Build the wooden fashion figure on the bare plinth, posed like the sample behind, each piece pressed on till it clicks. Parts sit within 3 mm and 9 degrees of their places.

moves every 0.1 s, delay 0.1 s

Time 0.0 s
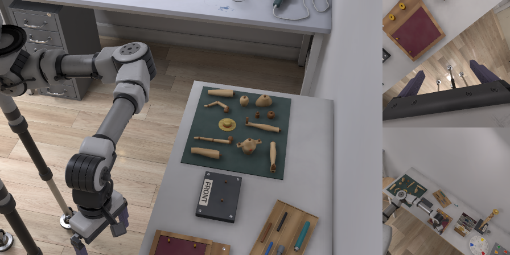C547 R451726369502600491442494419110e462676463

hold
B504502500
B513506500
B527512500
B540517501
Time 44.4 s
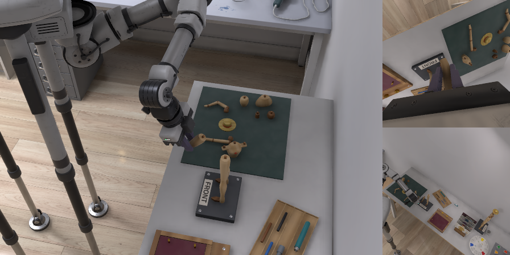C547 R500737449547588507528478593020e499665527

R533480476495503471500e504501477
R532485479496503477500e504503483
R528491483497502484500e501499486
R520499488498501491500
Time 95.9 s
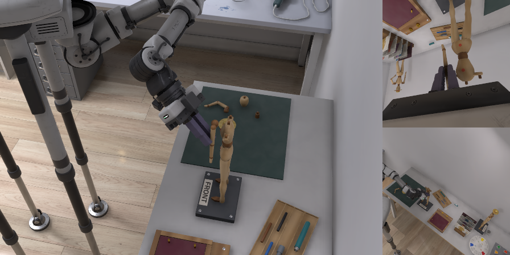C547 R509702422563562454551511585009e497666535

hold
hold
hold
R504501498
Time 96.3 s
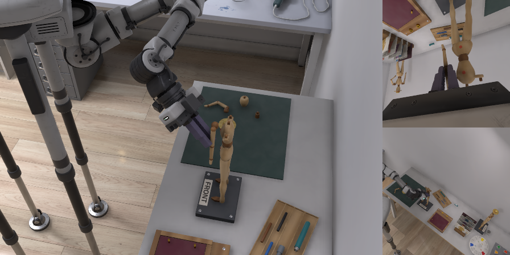C547 R509702422563563454551511585009e497666535

R508501495
R511501492
R511501491499500500500
R510501492
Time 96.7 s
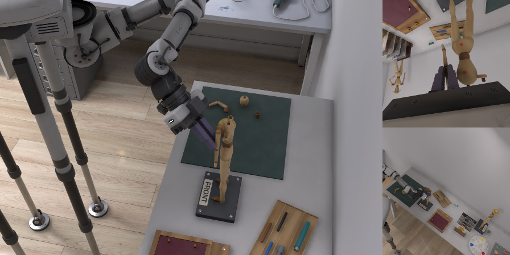C547 R514703419563562454551512585009e498667533

R508501494
R506501496
R504501498
R502501499
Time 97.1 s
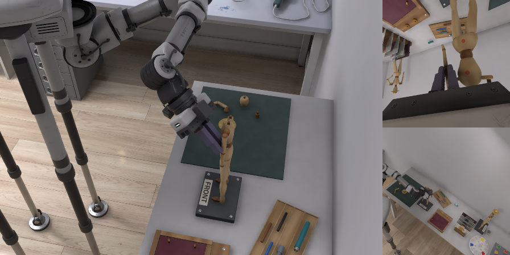C547 R516703417563562454551512585009e498668532

R501502500
R500504500
R500505500
R499506500
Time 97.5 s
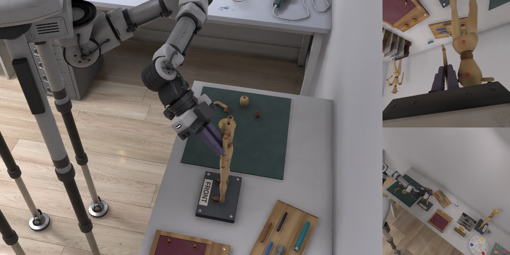C547 R516704417564562454551511585009e499668532

R499508500
hold
R501502500500500500500
hold
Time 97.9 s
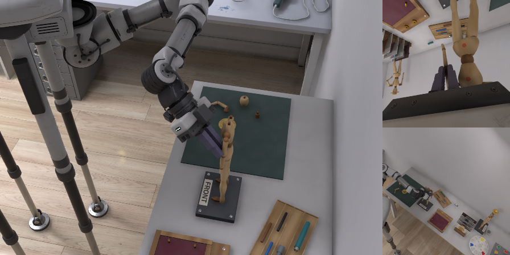C547 R516706417564561454551511585009e499669532

hold
R500504500
R500506500
R500507500
R500508501
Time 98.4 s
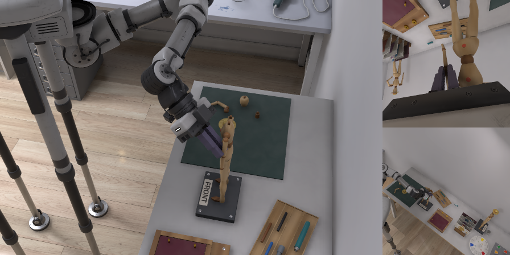C547 R516707417564561453551511585009e499669532

hold
hold
hold
R500503501
R500499501
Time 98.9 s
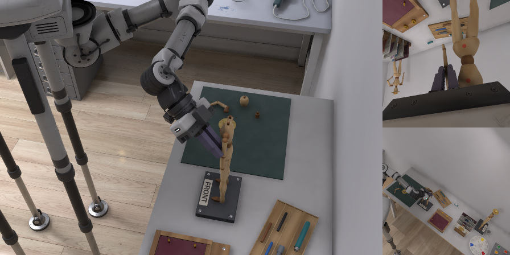C547 R516707417565560453552511585009e499669532

R500498500
R500497500
hold
hold
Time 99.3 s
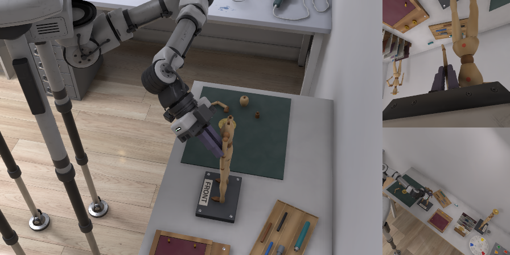C547 R516706417563562454551512585009e499669532

hold
R499498500500500500510
R499498500500500500506
hold
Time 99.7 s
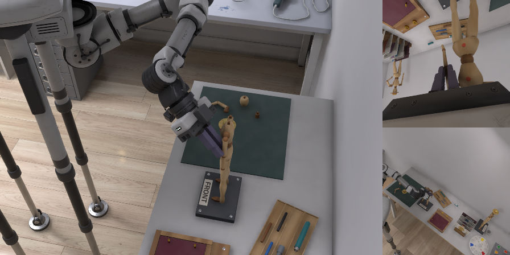C547 R516706417563562454551512585009e499668532

hold
R500500501
hold
hold
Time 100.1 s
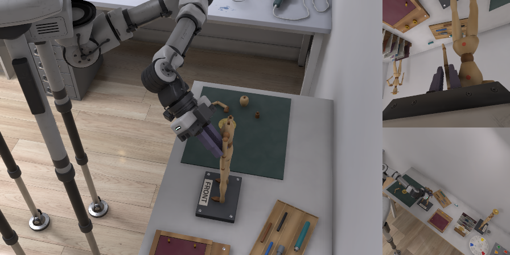C547 R516706417563562454551512585015e499668532

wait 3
R497498502
R492495506
R485488513
R481483522499498502500e493495516
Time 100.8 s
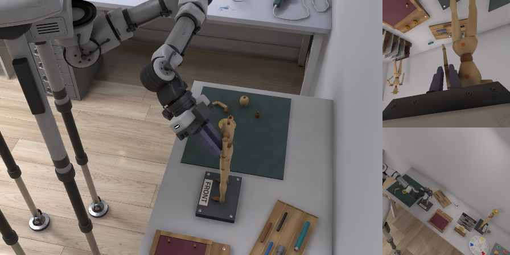C547 R514704419563562454551512585015e498667534

R485490534497493509500
R492501544495487517500
R499510545494481522500
R502515540494477524500
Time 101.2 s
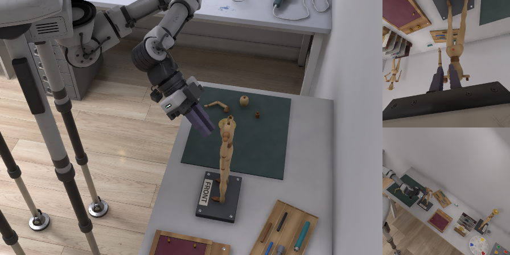C547 R508701434559569458537524590015e494670547

R504518536495475524500
R506518535496474523500
R507518535497473522500
R507519535498473521500
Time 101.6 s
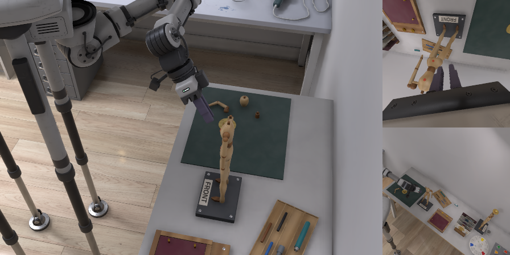C547 R510708449545584471492536593015e491675555

R507519534499472520500e495514514
R507519534500471519500e495512512
R508520533501470518500e494506511
R508520533503470517500e494502509
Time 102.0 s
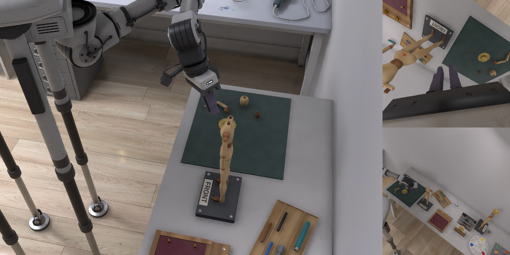C547 R513718465526596486441527576015e488680561

R508519533505470515500
R508519532506469514500
R508520532507469512500
R508520532508469512500
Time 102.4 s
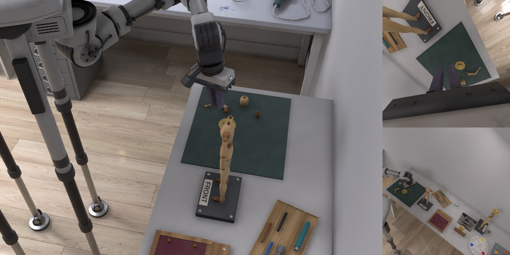C547 R516725477510599500412509547015e486680564

R508520532510469511500e495483501
R508519531511469509500e496480498
R508519531513469508500
R508520531514469507500
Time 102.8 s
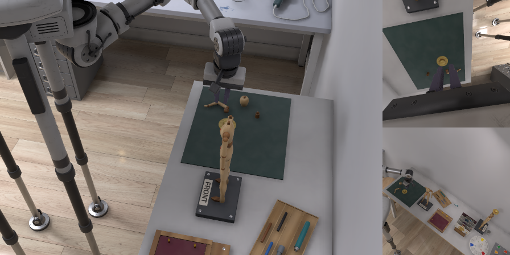C547 R519735493489598516401490497015e485675564

R509520531515470506500
R508520530517470505500
R508520530518471504500e507488485
R508521530519473503500e507488484
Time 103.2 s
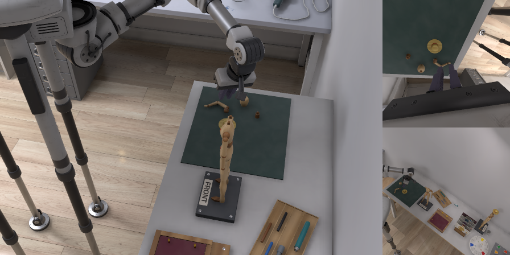C547 R523743506471591530413488452015e487673560

R509523532518476501500
R508525531516480501500
R506524527510488500500
R503521519505495500500
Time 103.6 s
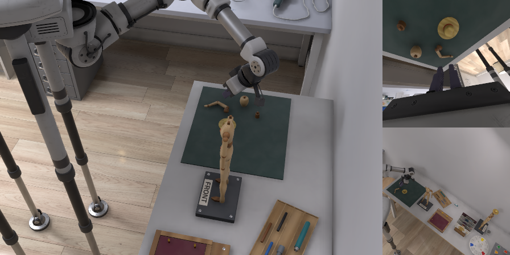C547 R526752518459583539430499429015e490675556

R500515512
R498510506
R498506502500500499500
R499503501
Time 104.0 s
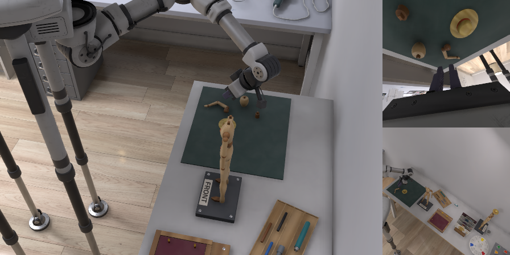C547 R525758522459582540432501427015e490677558

R500501500500500500500
hold
hold
hold
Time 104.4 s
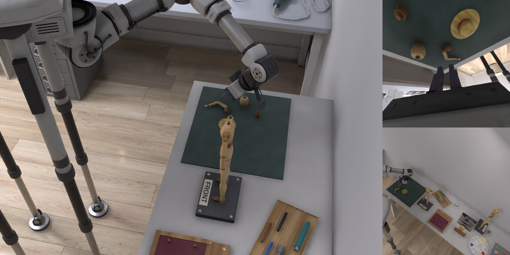C547 R525758522459582540432501427015e490678558

R500500500500500500514
hold
hold
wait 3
R498504502
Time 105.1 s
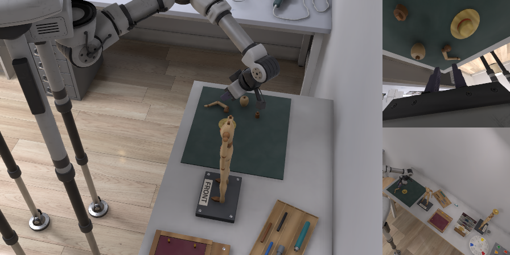C547 R525758522459582540432501427029e490678558

R494513505
R492521508
R491524509
R491522508
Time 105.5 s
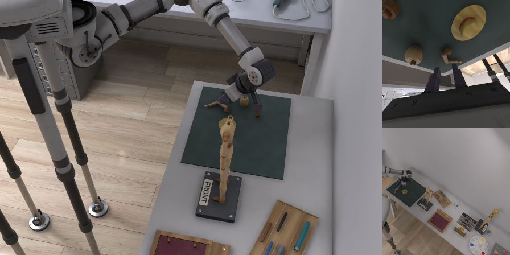C547 R522766525459582540432501427029e489681560

R493518506
R496511504
R498506502
R499503501
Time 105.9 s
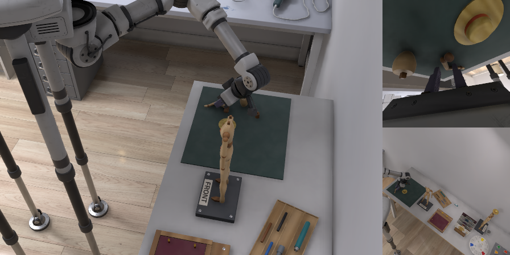C547 R520771527459582540432501427029e488683562

hold
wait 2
R500500500499500500471
hold
hold
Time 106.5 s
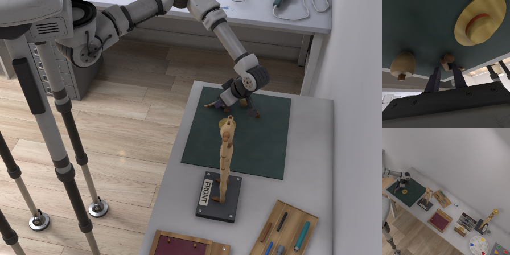C547 R520772527459582539432500427029e488684562

hold
hold
hold
hold
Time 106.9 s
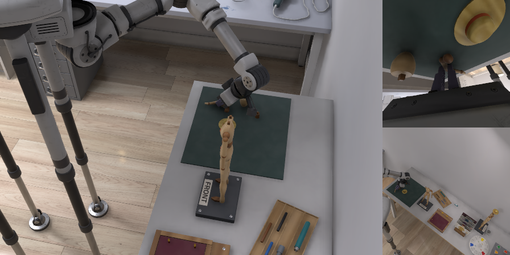C547 R520772527459582539432500427009e488684562

hold
R500495500
R500488499
R499477496501500499500
R499468491501500497500
R498462481502499491500
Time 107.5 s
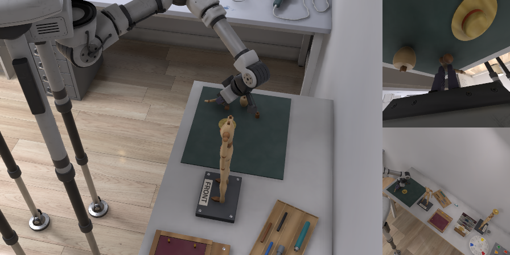C547 R520765526460583540432502427009e487678562

R498461472504499485500
R498462467504498479500
R498463466504498476500
R498464466503498474500e495479494
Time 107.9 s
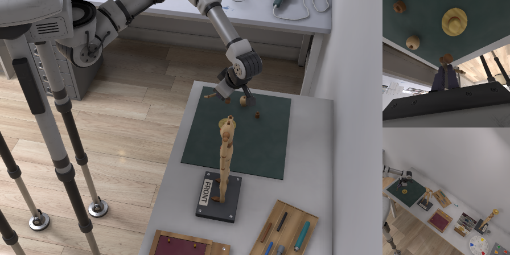C547 R519749514480588543436522426009e484663558

R499465465502498473500e500494496
R499466464500497473500e503497493
R499467463499497474500e503486484
R499467462498498474500e505486480
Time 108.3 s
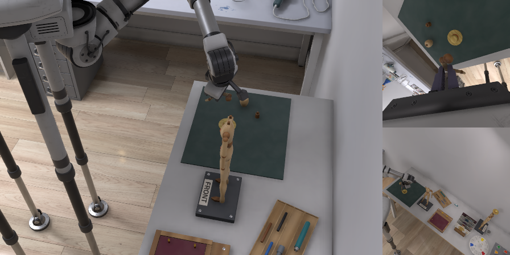C547 R519734499513588545452546425009e485659554

R499466461497498474500e509492478
R498467460496498474500e509490474
R498468459495498474500
R497468458494499474500e504481465
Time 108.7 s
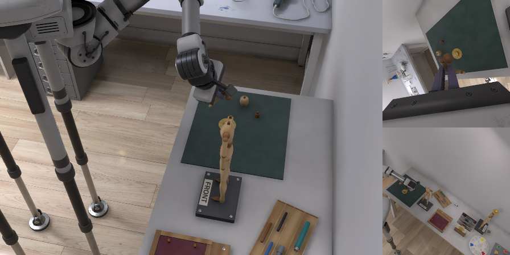C547 R519720482544579542474556422009e488653543

R497468458493500474500e510494466
R496470457492501474500e510497464
R496471456491501475500e505491460
R495472455491502477500e501486457
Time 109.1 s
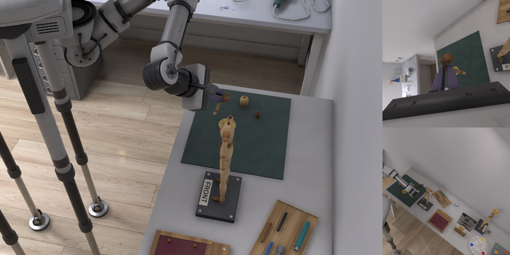C547 R517705462574558534497552415009e491650528

R495475456492503480500e499487458
R495482461494502486500e499492462
R495489468496501492500
R496498478498501496500
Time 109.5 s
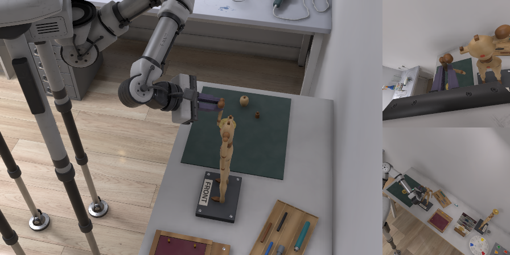C547 R515697445586544527506544410009e491646511

R498505487
R499508494
R500507498
R500504500
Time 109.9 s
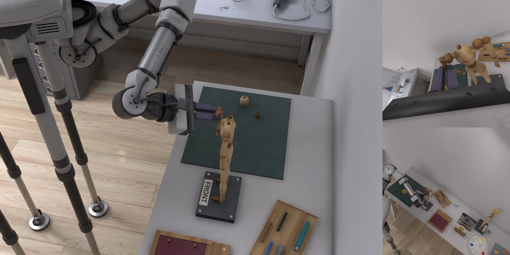C547 R515699441587542526506544410009e492647507

hold
hold
R504501502
R509501504
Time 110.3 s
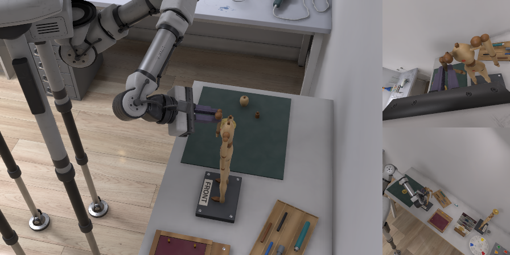C547 R515699441587543526506544410009e492648507

R512502505
R513502504
R512502504500500499500
R510501503
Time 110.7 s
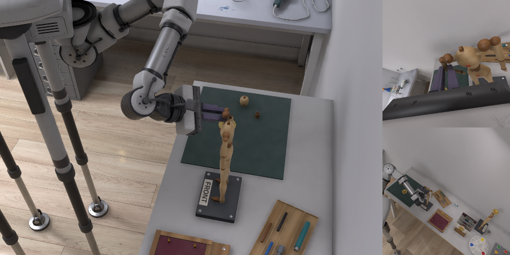C547 R520700443587542526506544410009e492648511

R506500502
R503500501
R501501501
R501502500
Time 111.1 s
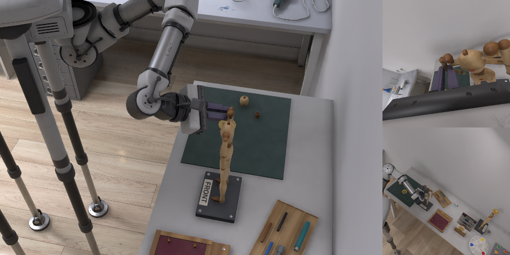C547 R522700444587542526506544410009e492648512

R500503500
R500504500
R500505500
R500505500
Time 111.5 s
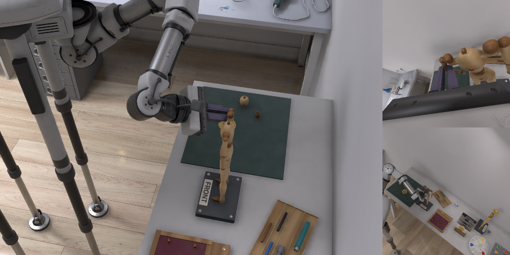C547 R522702444587542526506544410009e493649511

R500504500
hold
hold
R500504500
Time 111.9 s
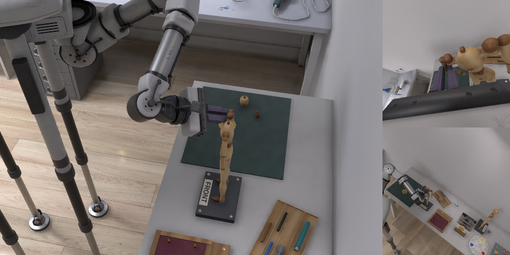C547 R522702444587541526507543410009e493649511

R500507500
R500508500
R500508500501500502500
hold
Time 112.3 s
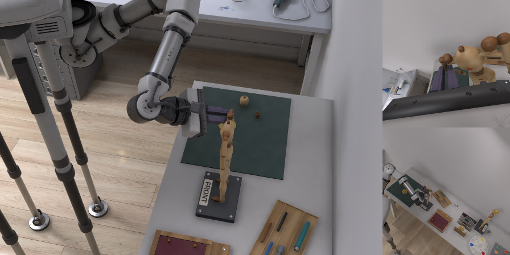C547 R522703444588540527508542410009e493650510

hold
R500503500
R500499500
R500498500
R499498501
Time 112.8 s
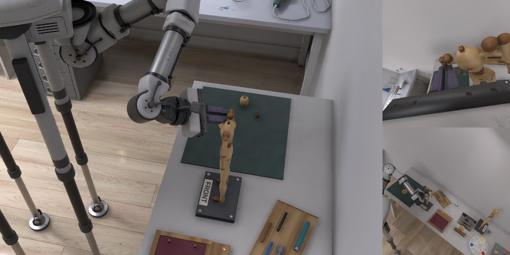C547 R522703444587542527507543410009e493649511

R499498501
hold
hold
R500498501500500500516
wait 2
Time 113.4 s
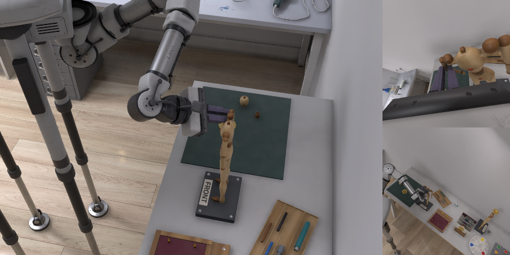C547 R522702444587542526506543410009e493649511

R499499501
hold
R500500500
hold
hold
